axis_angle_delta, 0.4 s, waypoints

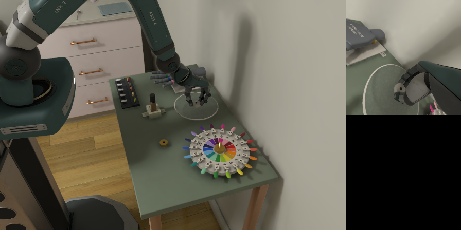R 562 156 852, 0 0 -100, 96 27 0, 22, tips 15 26 124, 21 64 126, 4 63 126. Base. Camera 373 -697 1517, 9 76 -64, 99 -13 -2

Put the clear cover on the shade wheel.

position: 1.3 -9.8 3.6; rotation: 0.00 0.02 -1.00 10.7; gripper: 0.7; thumb: 0.1 1.5 -0.4; index: -0.1 -1.0 -0.3; middle: 0.0 -0.5 -0.2
base: 0.0 0.0 0.0
